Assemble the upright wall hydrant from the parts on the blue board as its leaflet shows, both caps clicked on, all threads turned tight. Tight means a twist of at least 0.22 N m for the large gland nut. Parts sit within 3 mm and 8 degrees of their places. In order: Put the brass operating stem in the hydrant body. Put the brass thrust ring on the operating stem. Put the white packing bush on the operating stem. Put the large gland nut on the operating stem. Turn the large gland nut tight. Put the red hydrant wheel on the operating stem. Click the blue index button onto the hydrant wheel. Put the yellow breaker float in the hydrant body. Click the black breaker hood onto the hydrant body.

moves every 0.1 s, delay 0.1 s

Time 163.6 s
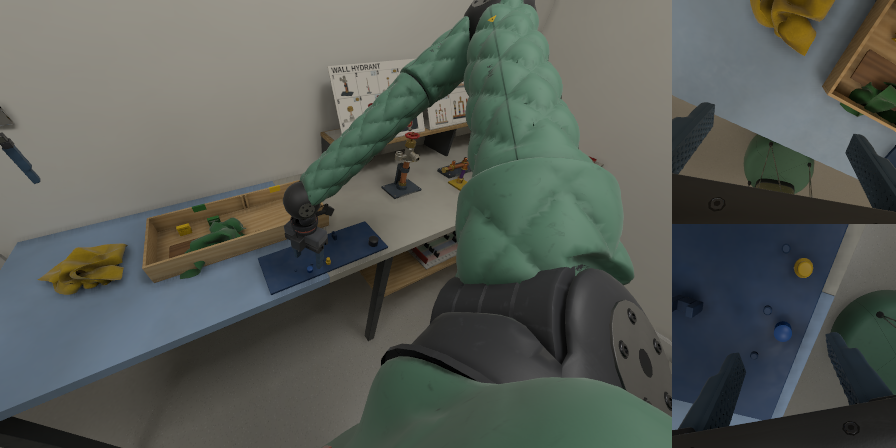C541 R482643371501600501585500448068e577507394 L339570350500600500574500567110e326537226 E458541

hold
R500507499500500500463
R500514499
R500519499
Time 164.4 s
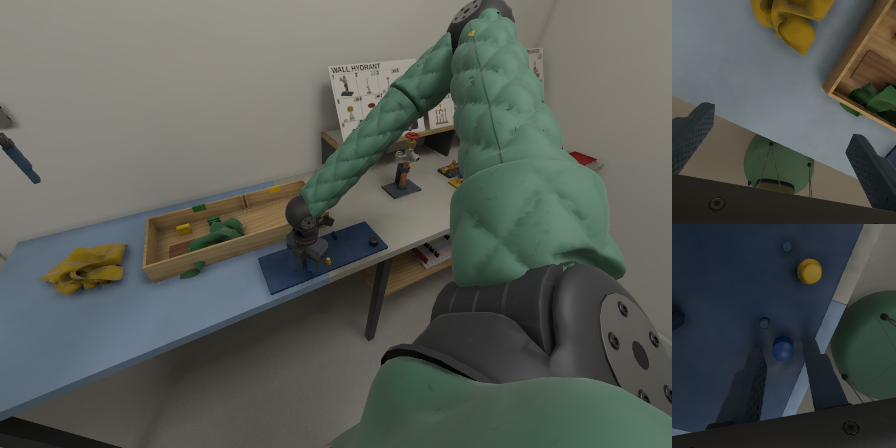C541 R482654371500600500585500448031e571512397 L339570350500600500574500567110e326537225 E458541

R500500498
hold
hold
R500499499500500500469
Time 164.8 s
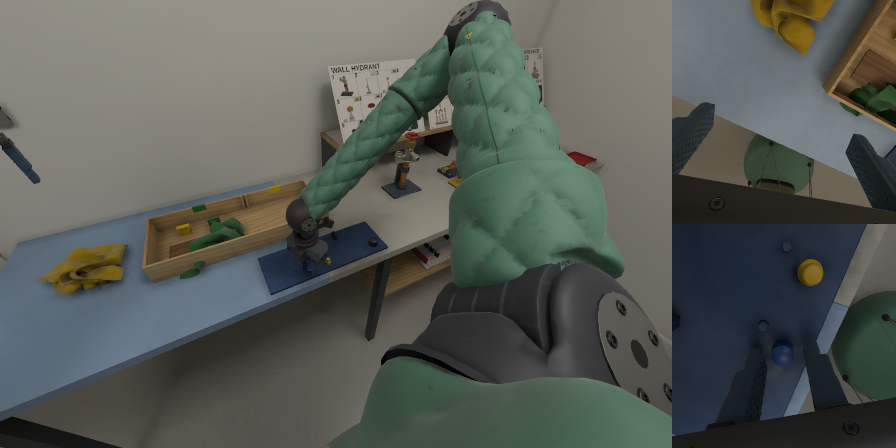C541 R482655371500600500585500448031e570513398 L339570350500600500574500567110e326537225 E458541

hold
hold
hold
R501496498
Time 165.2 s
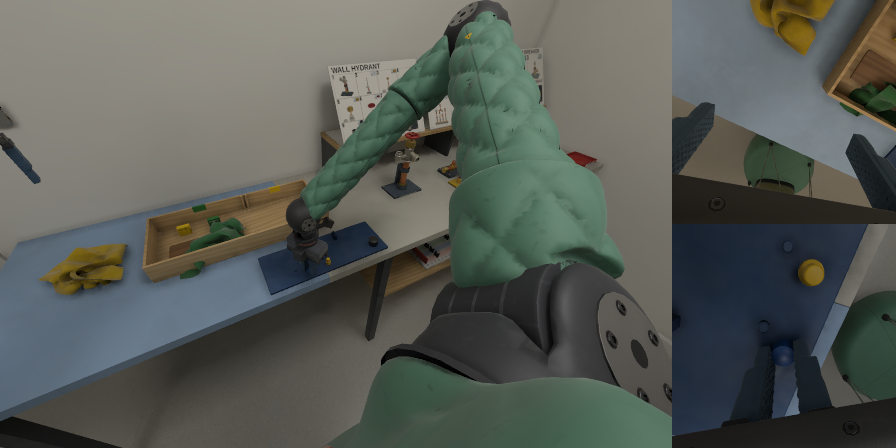C541 R482655371500600500585500448017e570513398 L339570350500600500574500567110e326537226 E458541

R501486499
R501475500
R506466507
R514462516
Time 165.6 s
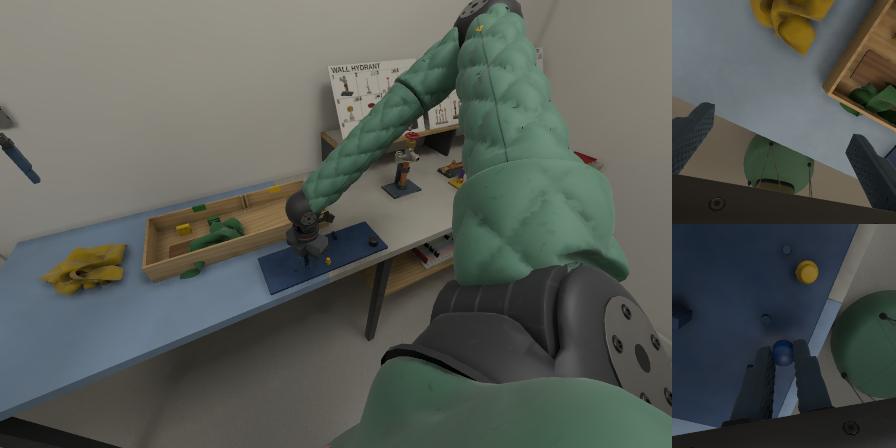C541 R483648371500600500585500448017e573510396 L339570350500600500574500567110e326537225 E458541

R523467527500501500500
R529476535500502500500
R532479539
R532479539500501499500
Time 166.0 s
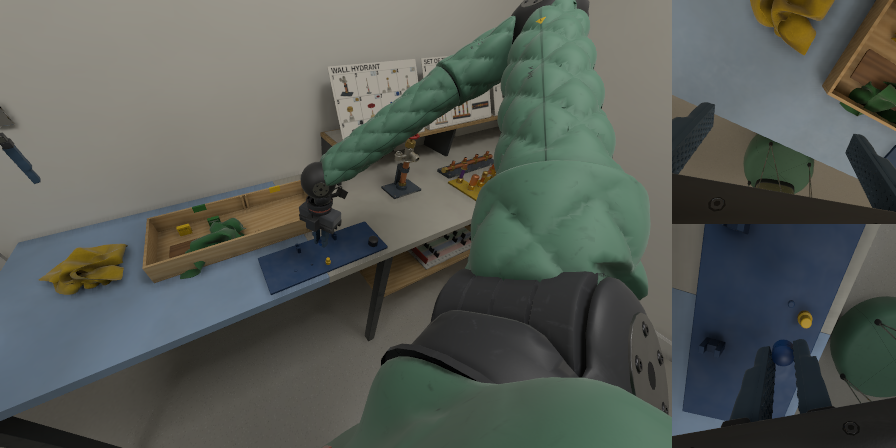C541 R493636385499600500584501446017e595508389 L339569350500600500574500567110e326537226 E458541

R531479538500502499500
R531479538e536515485
R532478539501501499500e532518486
R532479539501502499500
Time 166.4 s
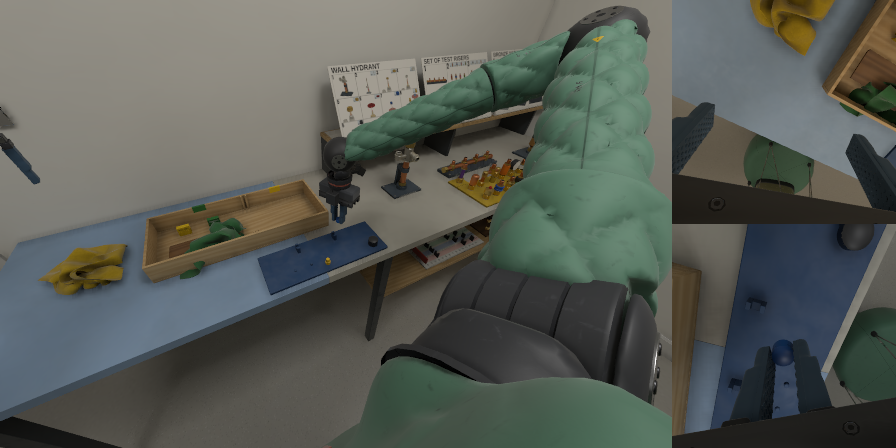C541 R506627401499600499583500445017e616515380 L339570350500600500574500567110e326537225 E458541

R533479539
R534478540501502499500
R533478538
R534477538e508502493
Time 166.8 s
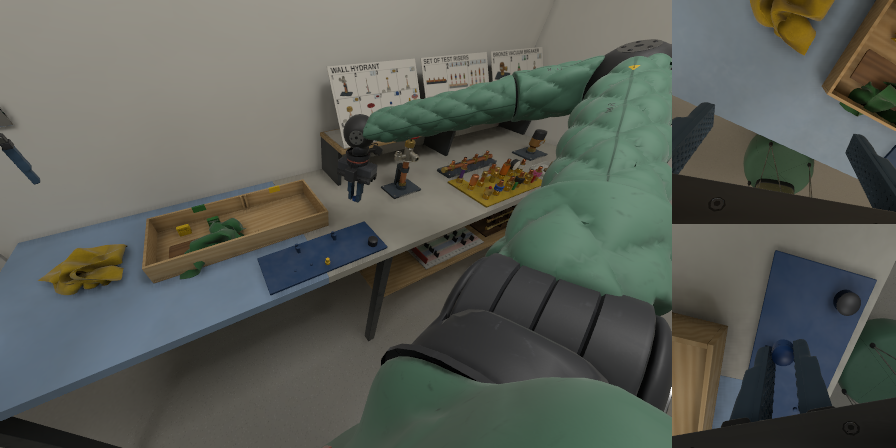C541 R518619418499600499582501443017e630525372 L338570350500600500574500567110e325537225 E458541

R534477538501502499500
R534477539
R534478538
R534478538501501499500
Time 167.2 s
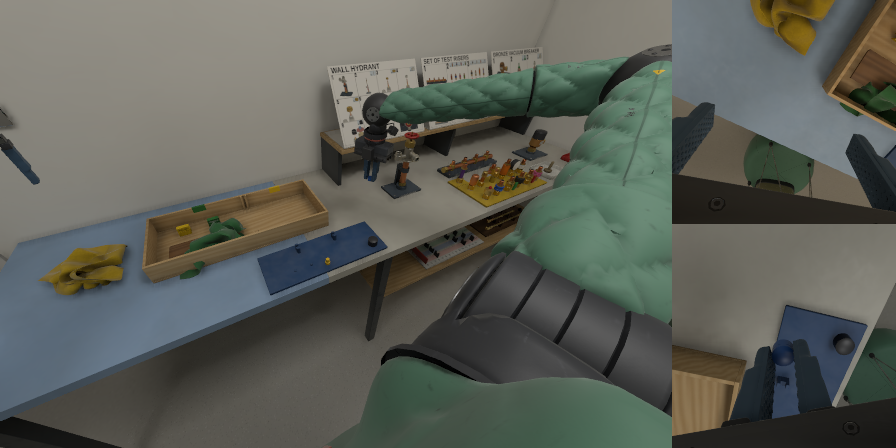C541 R532611435499600500581500442017e636526367 L338570350500600500574500567110e325537225 E458541

R533479537501502499500
R532478537500502499500
R532478537e493501507
R533478537501501499500e492498507
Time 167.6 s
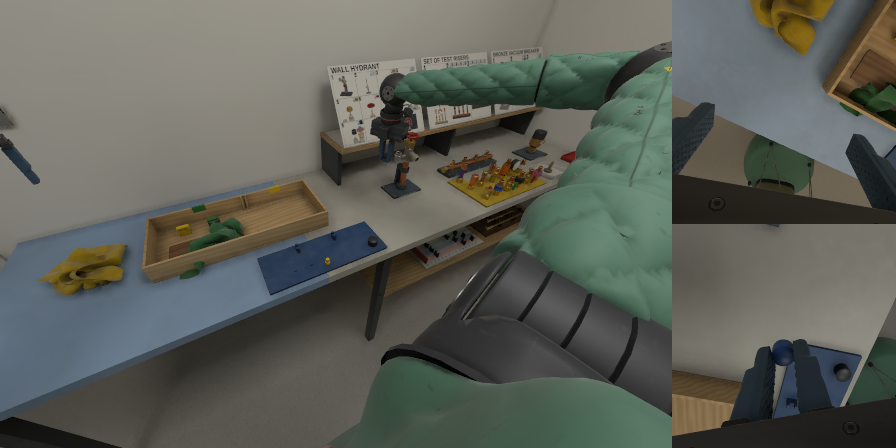C541 R546602452500600499580500440017e637525366 L338570350500600500574500567110e325537225 E458541

R533478537501502499500
R532478536
R532479537501501500500
R531480536501502500500
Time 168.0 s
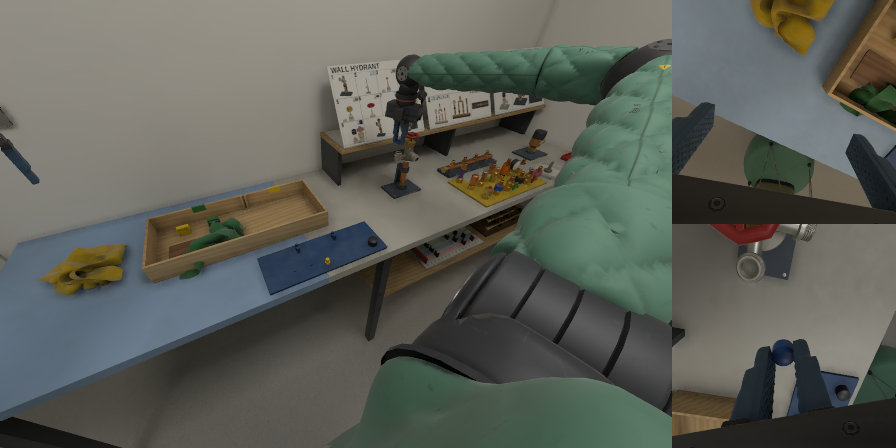C541 R559594469500600499579499438017e635524367 L338570350500600500574500567110e325537225 E458541

R531484535
R528491531501502500500
R522496524
R515499517501501499500
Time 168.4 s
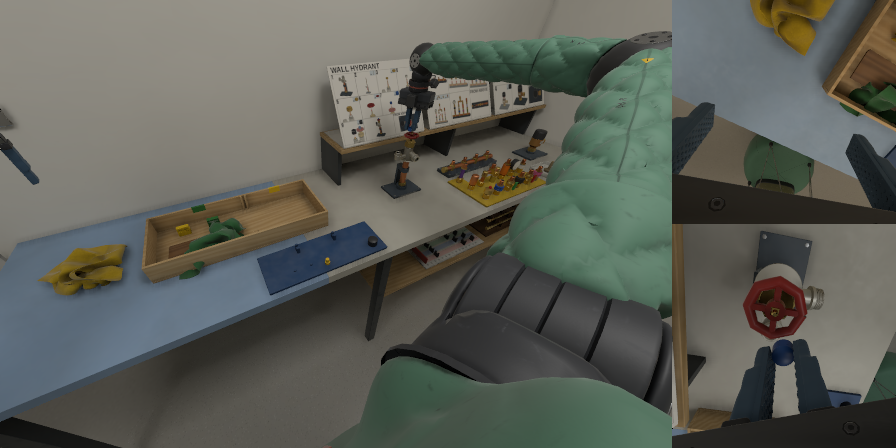C541 R572589485499600500577500436017e630522371 L338570350500600500574500567110e325537225 E458541

R508499508501501499500
hold
R501497497
hold
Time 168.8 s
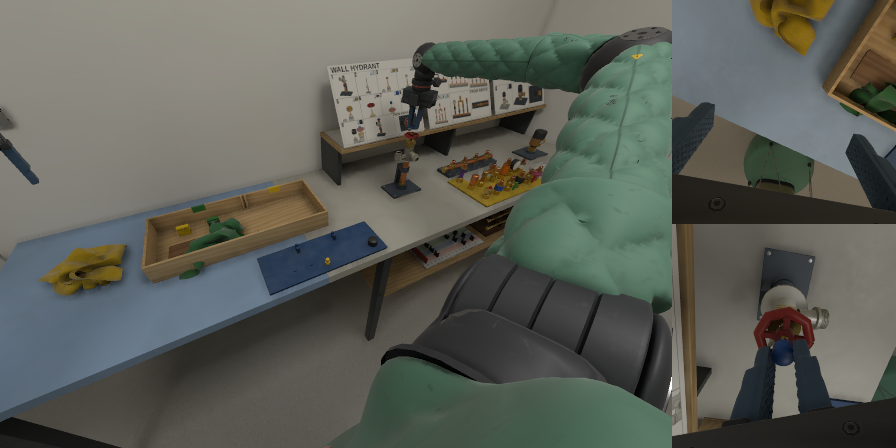C541 R574589488500600500576500435017e628521372 L338570349500600500574500567110e325537225 E458541

R501498497
R501503497
R501507497
R501508497
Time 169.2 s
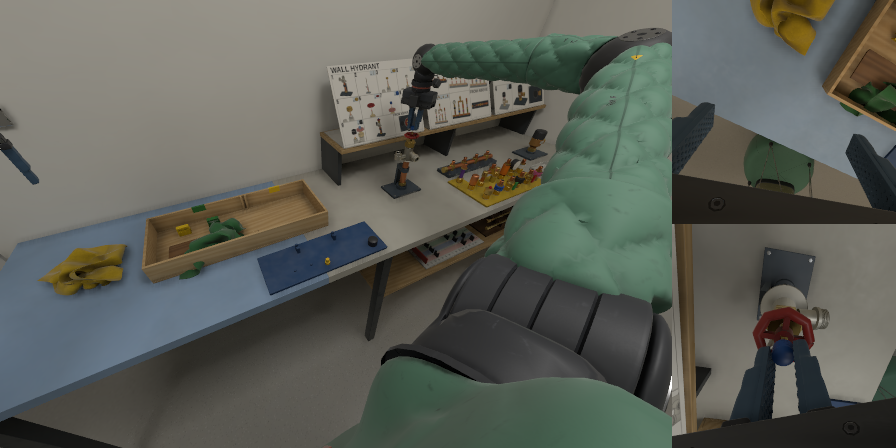C541 R574591488500600500576500435017e628521373 L338570350500600500574500567110e325537225 E458541

R501507497
R501506497
R501505497
hold
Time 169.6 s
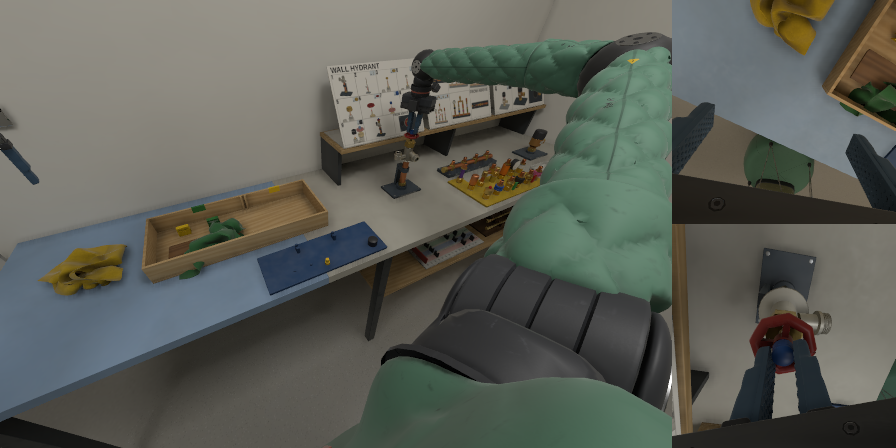C541 R574594489500600500576500435017e628523373 L338570350500600500574500567110e325537225 E458541

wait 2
R500504497
hold
R500502497
R500499497
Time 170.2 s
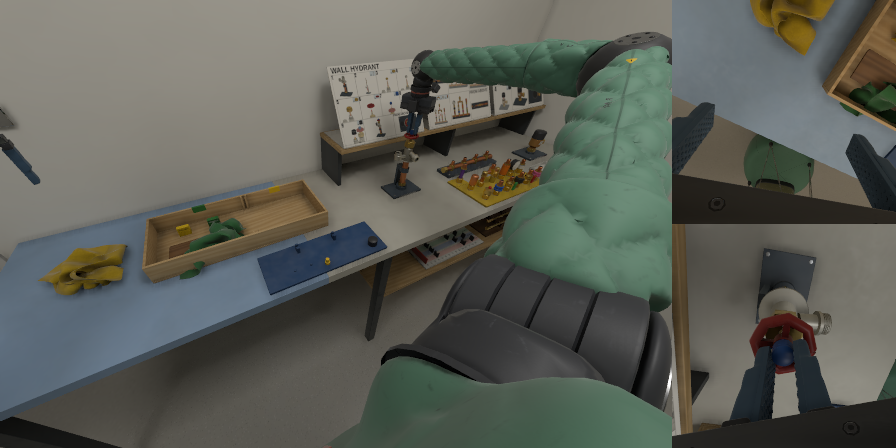C541 R574594489501600501576500435017e628523374 L338570350500600500574500567110e325537226 E458541

R500498497
R500496497
hold
hold
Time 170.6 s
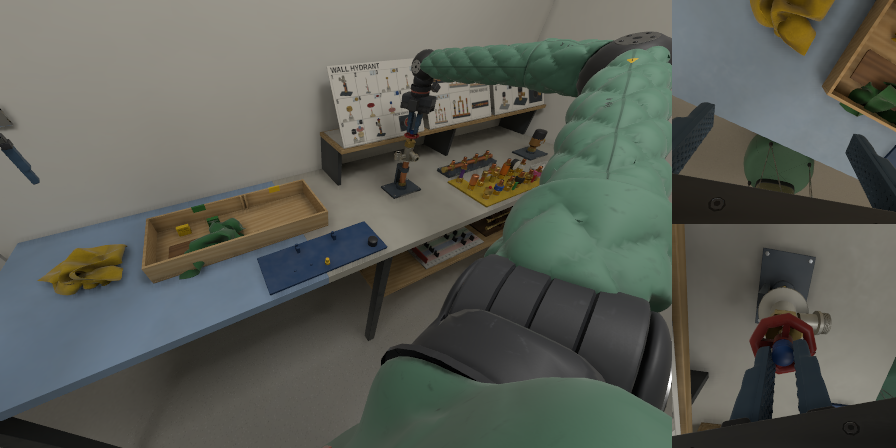C541 R574594488500600500576500435017e628523373 L338570350500600500574500567110e325537225 E458541

R500496497500500500512
hold
hold
hold
R500492495
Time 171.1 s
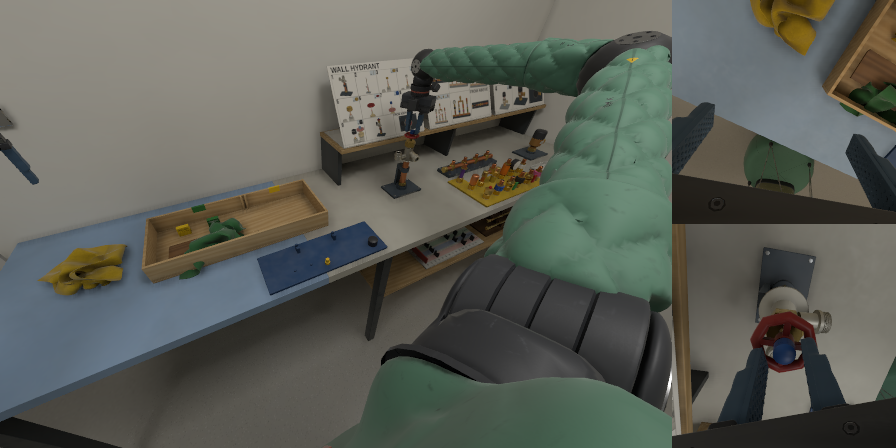C541 R574593488501600500576500435029e628522373 L338570349500600500574500567110e325537225 E458541

R498483492
R490482482500502501500e498491499
R479491467500503500500
R473502457500503500500
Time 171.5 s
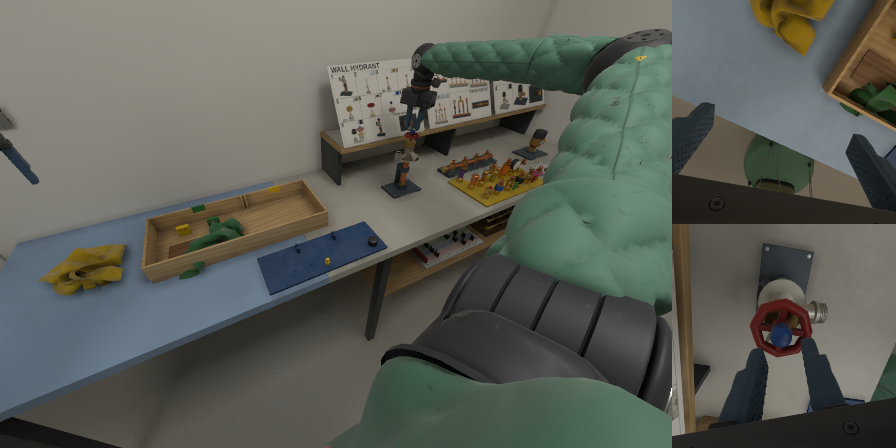C541 R572589485500600500576500434029e629522371 L338570349500600500574500567110e325537225 E458541

R471511455500503500500
R472517456e506505496
R472519457500502500500e503500497
R472519457500502500500e501500499
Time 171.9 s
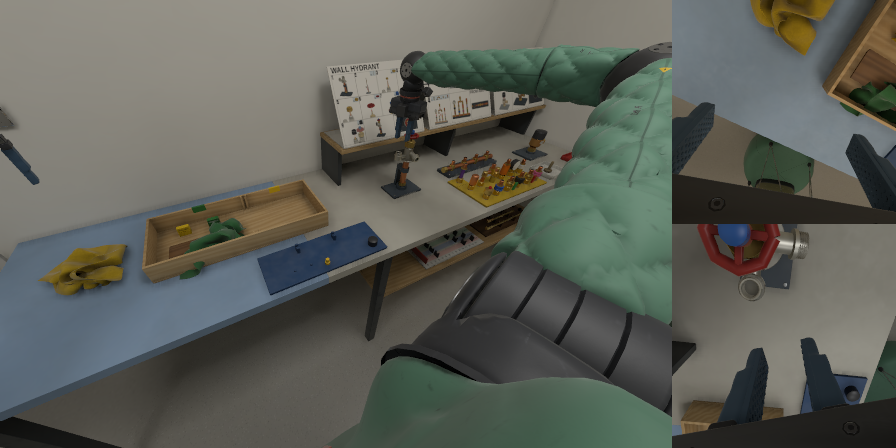C541 R560594468500600500573500432029e636525366 L338570350500600500574500567110e325537225 E458541

R471520455499502500500e500503501
R471518457e498503503
R471519458500502501500
R471520458
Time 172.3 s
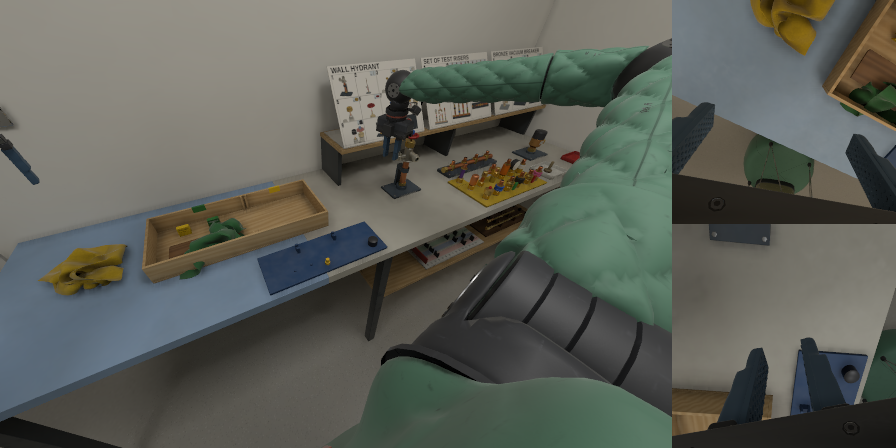C541 R547603451501600500571500430029e638523364 L338570350500600500574500567110e325537225 E458541

R471520457500502500500
R471520457
R472519458499501501500
R471519457499502501500e495521512
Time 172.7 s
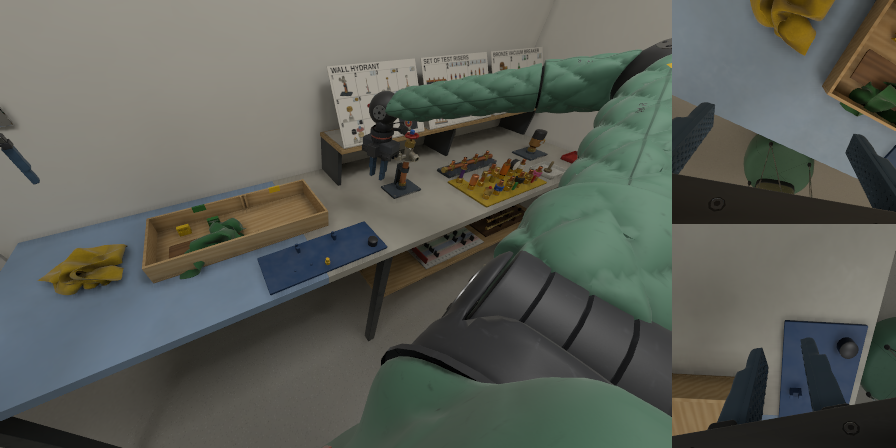C541 R535612433501600501569500428029e637524365 L338570350500600500574500567110e325537225 E458541

R472519457e492521514
R473519458500501500500e490519515
R475518461500502501500e482500516
R475516463500502501500e470473518
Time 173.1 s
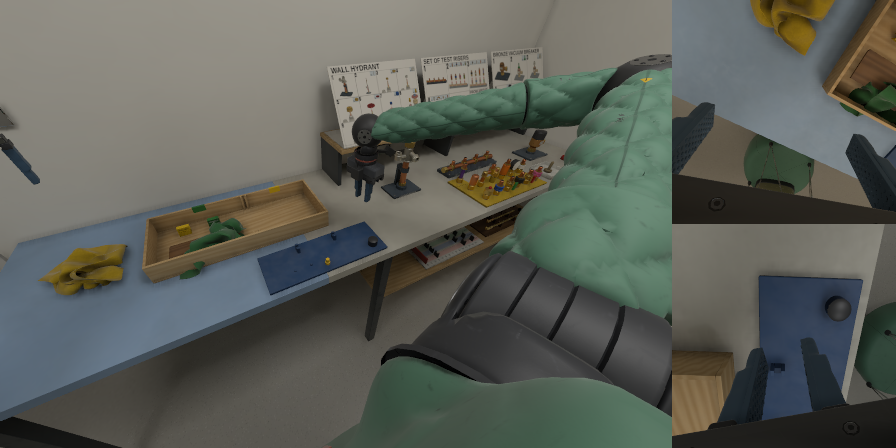C541 R522621416501600500567500426029e635531370 L338570350500600500574500567110e325537225 E458541

R473517460e462466521
R471519458500501500500
R471519458500502500500
R471520458500502501500
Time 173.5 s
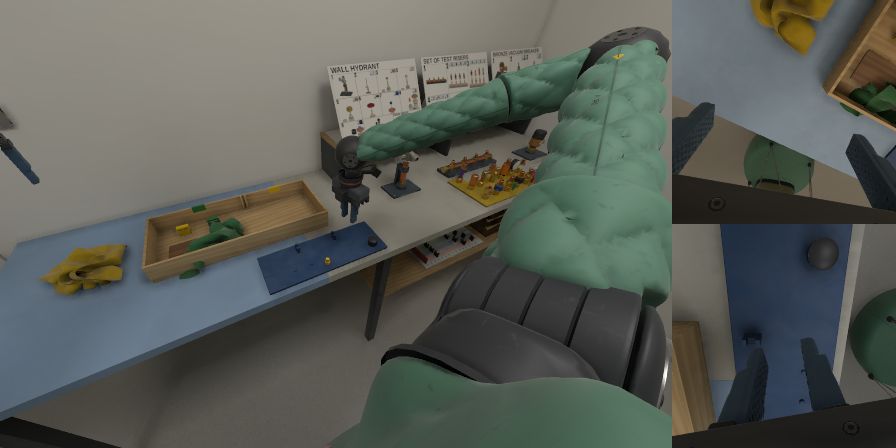C541 R511629400501600500565500424029e623520376 L338570350500600500574500567110e325537226 E458541

R472519459499502501500
R475517464
R480512471
R488507481500501501500
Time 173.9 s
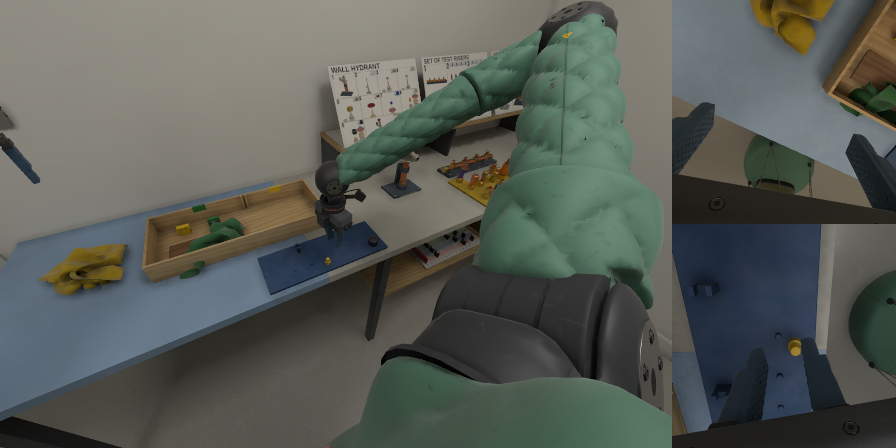C541 R499638383501600500563500423029e604513386 L339569350500600500574500567110e326537226 E458541

R495502490
R499500497
hold
hold
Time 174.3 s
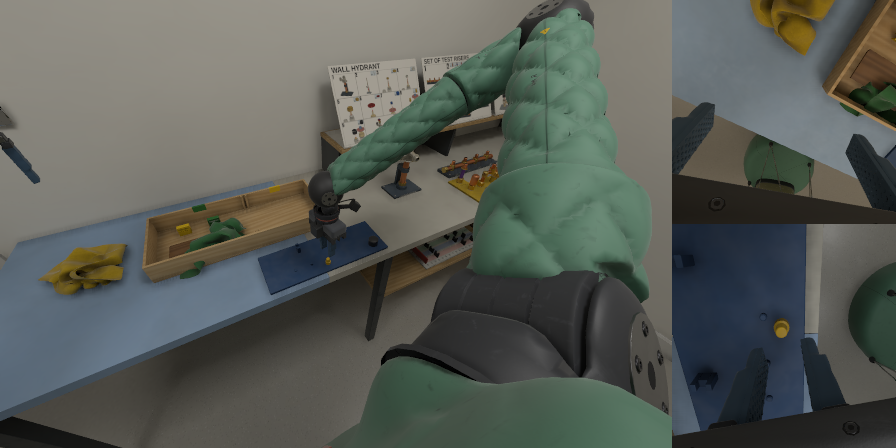C541 R496641378500600500563500422029e599512388 L339569350500600500574500567110e326537226 E458541

R500505499
R500513499
R500519499
R500519499
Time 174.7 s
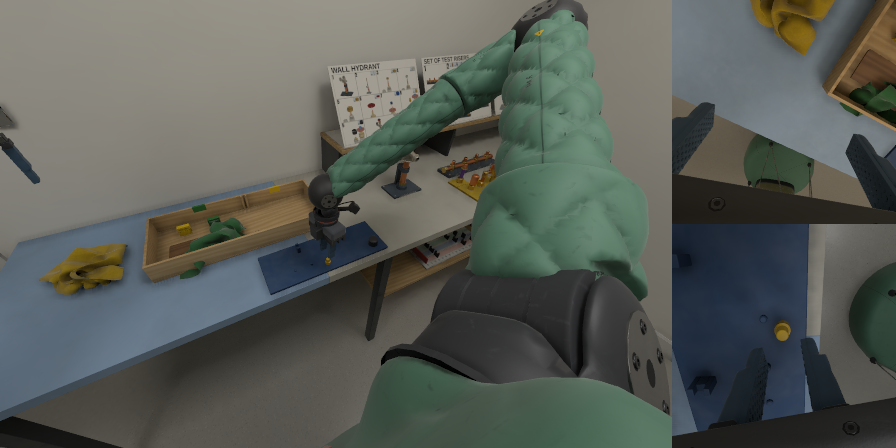C541 R496644379500600500563500422029e597513389 L339569350500600500574500567110e326537226 E458541

R501516498
R501511499
R500505499
hold
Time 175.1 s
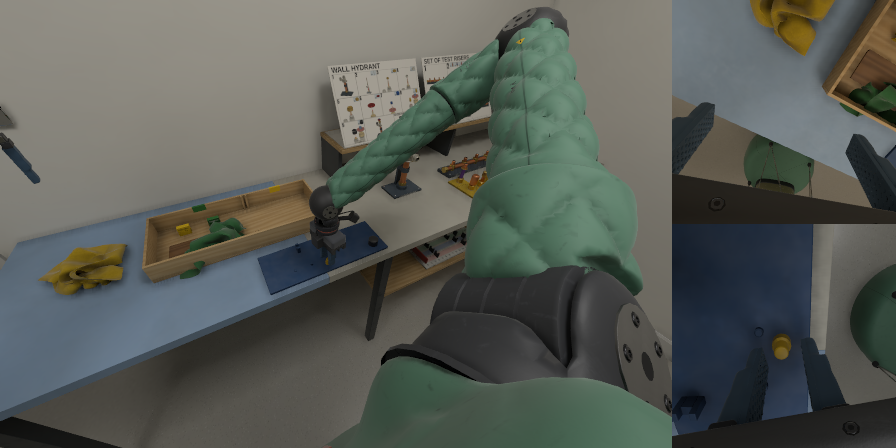C541 R496651378500600500563500422029e593515392 L339570350500600500574500567110e326537225 E458541

hold
hold
hold
R501499499500500500471
hold
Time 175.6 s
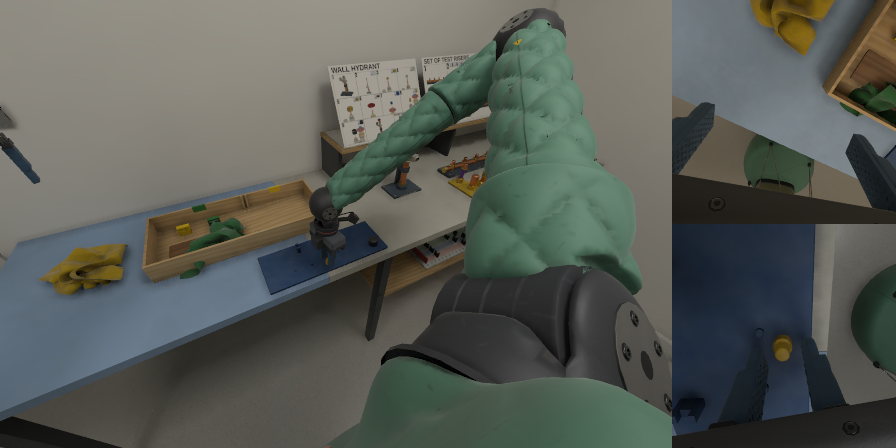C541 R496652379500600500563500422029e592515392 L339569350500600500574500567110e326537226 E458541

hold
R500498498
hold
hold
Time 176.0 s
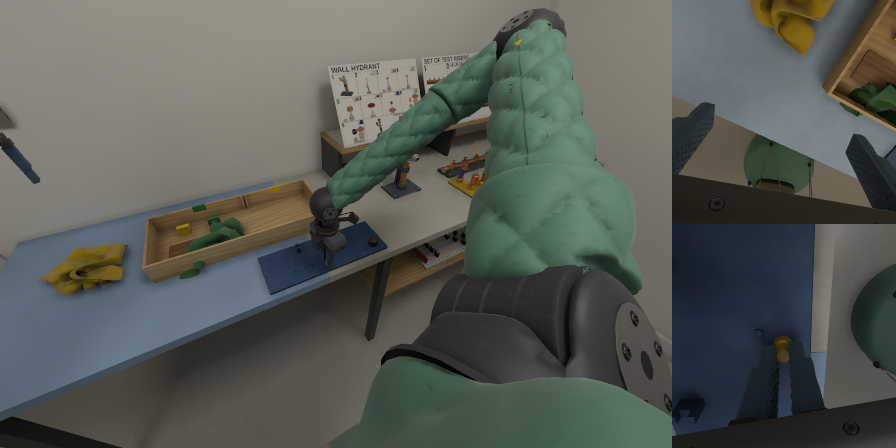C541 R496652378500600500563500422011e592516392 L339569350500600500574500567110e326537226 E458541

R500496499
R500487499
R501476500
R506466507
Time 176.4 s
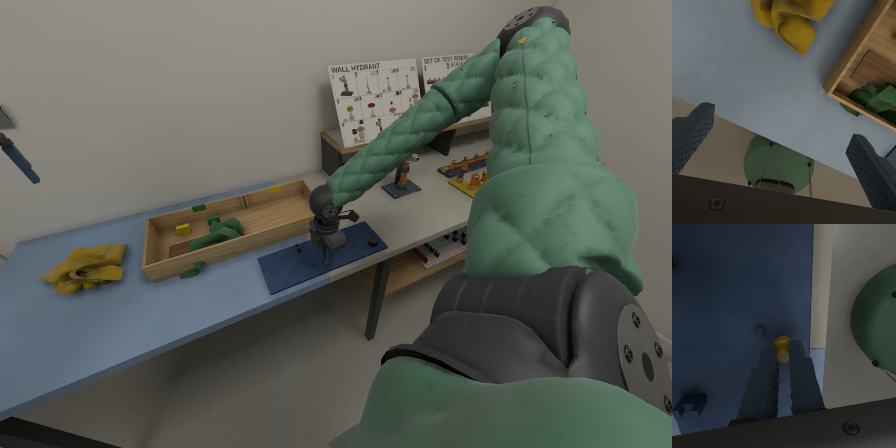C541 R496649378500600500563500422011e593515391 L339570350500600500574500567110e326537225 E458541

R512463516500501499500
R520469528500502499500
R525477537501502499500
R528481541501503500500e534516485
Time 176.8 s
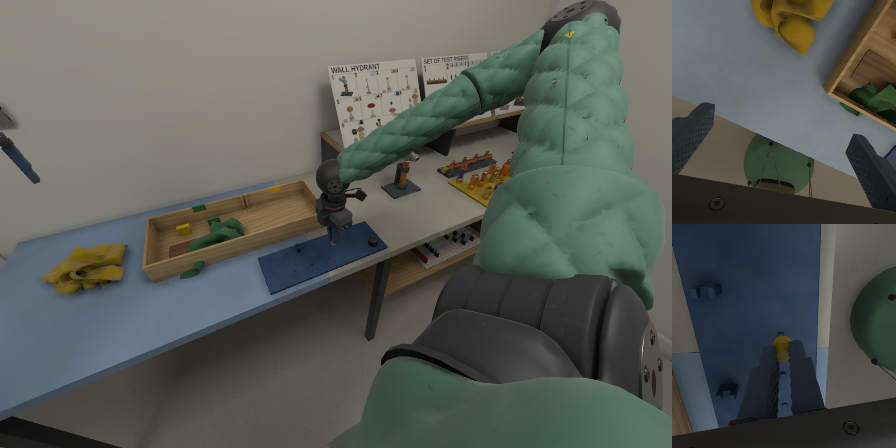C541 R502636388500600500561500421011e607513384 L339569350500600500574500567110e326537226 E458541

R528482542e531517486
R529482541500503499500e525515488
R528482541500503499500
R528481541501503499500
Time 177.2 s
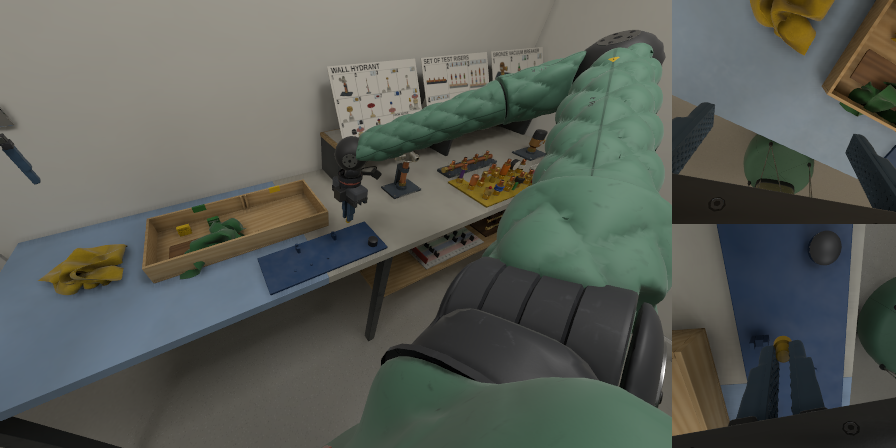C541 R513629406499600499558500419011e624522376 L338570350500600500574500567110e325537225 E458541

R530481541501503499500
R530481540501503499500
R530481541501503499500e503497496
R529481540e499494499
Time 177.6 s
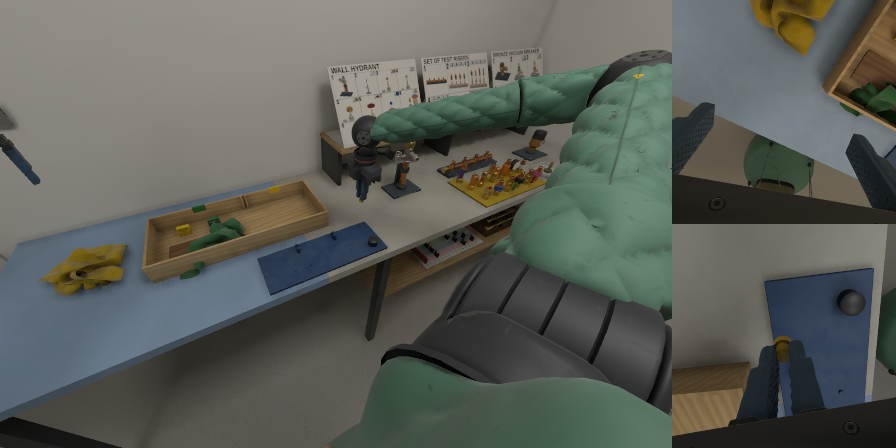C541 R524622424499600500555500416011e633528370 L338570350500600500574500567110e325537225 E458541

R529481540500502499500e499496500
R529481539500503500500e497498502
R529482539501503500500
R528481539501503499500
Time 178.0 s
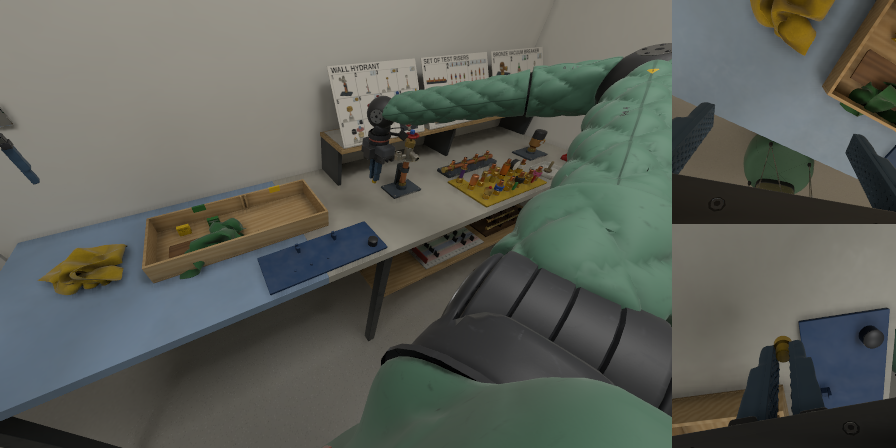C541 R536614442499600499551500414011e635526368 L338570350500600500574500567110e325537225 E458541

R529481539501503499500
R529481540500503500500
R528482539501502500500
R528484538501502499500
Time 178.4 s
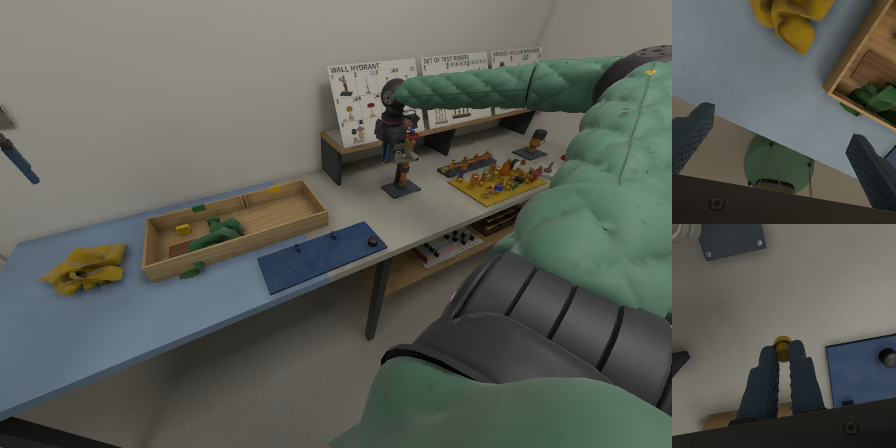C541 R548607460500600499548500412011e634527369 L338570350500600500574500567110e325537225 E458541

R526487536501502499500
R523493532
R521497528
R517500522
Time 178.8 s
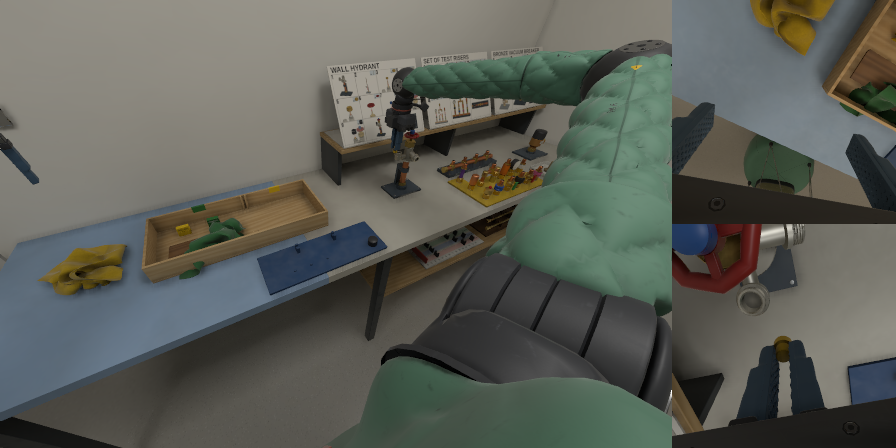C541 R558604476500600500546500411011e630525372 L338570350500600500574500567110e325537225 E458541

R514500517
R508499508
hold
hold
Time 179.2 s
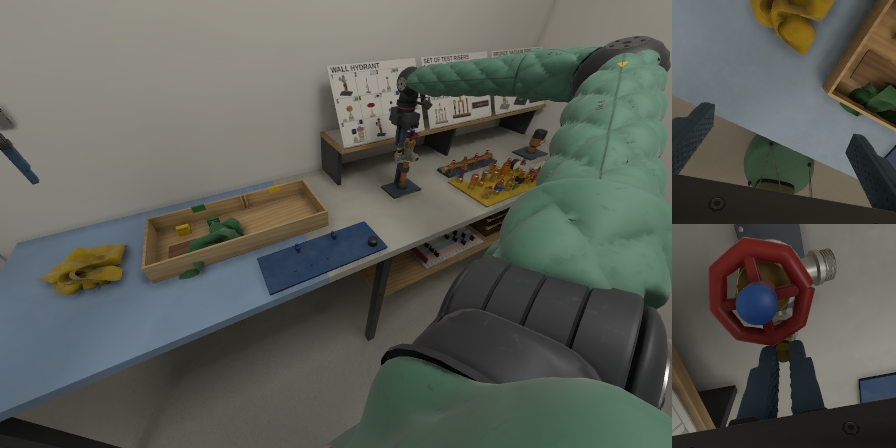C541 R563605483500600500546500411011e627524374 L338570349500600500574500567110e325537225 E458541

hold
R502504498
R503510499
R503513498
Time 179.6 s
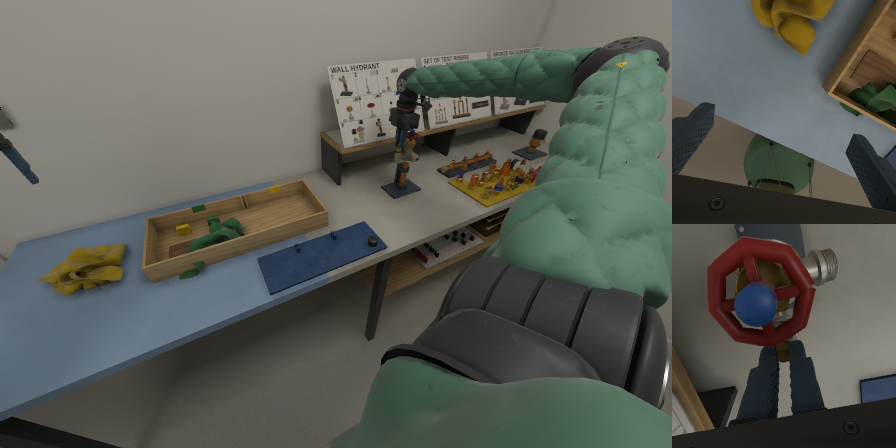C541 R563606483500600500546500411011e627524375 L338569350500600500574500567110e325537225 E458541

R502511497
R501506497
hold
R501497497
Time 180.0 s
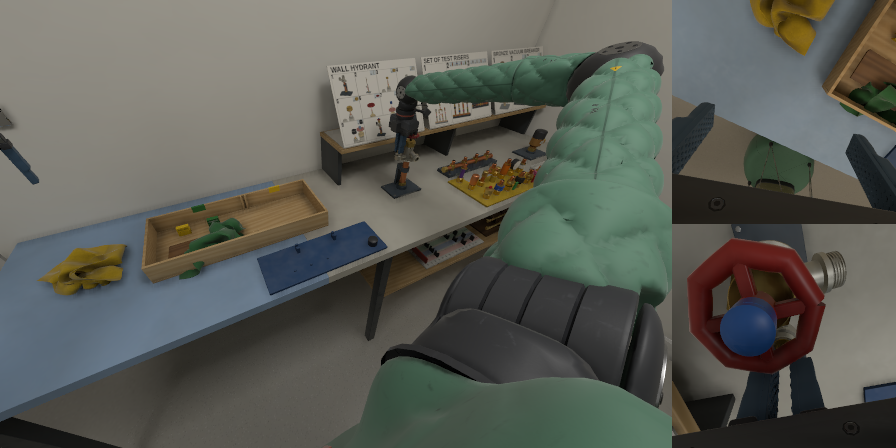C541 R563611483500600500546500411011e626526375 L338570349500600500574500567110e325537225 E458541

hold
R501497497500501500536
hold
hold
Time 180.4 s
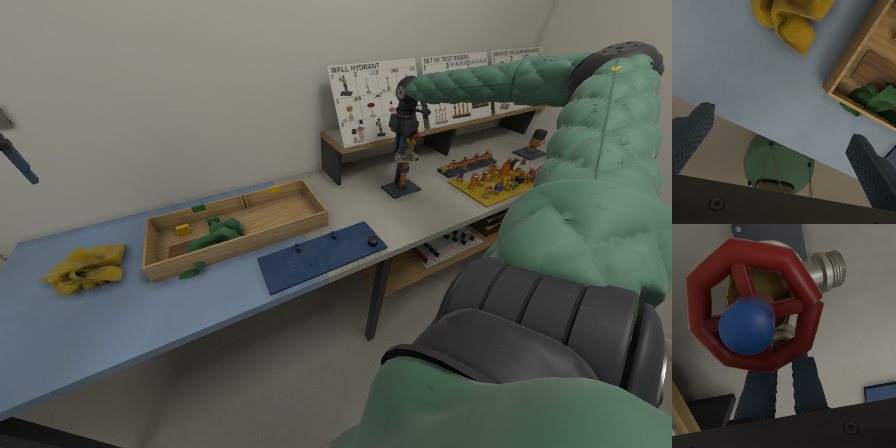C541 R563611483500600500546500411025e626526375 L338569349500600500574500567110e325537225 E458541

hold
R501496497
R500488494
R497481489
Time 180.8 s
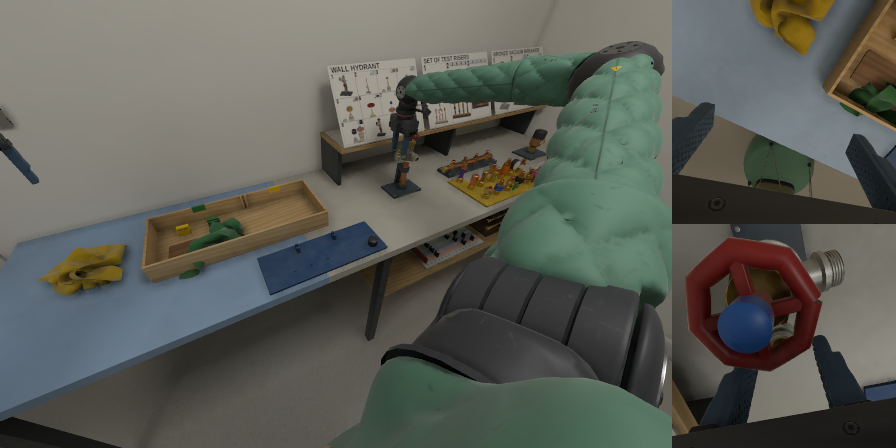C541 R563610482500600500546500411047e626526375 L338570349500600500574500567110e325537225 E458541

R491484476
R487493463e513513493
R486503457e514515492
R486511457e506494493
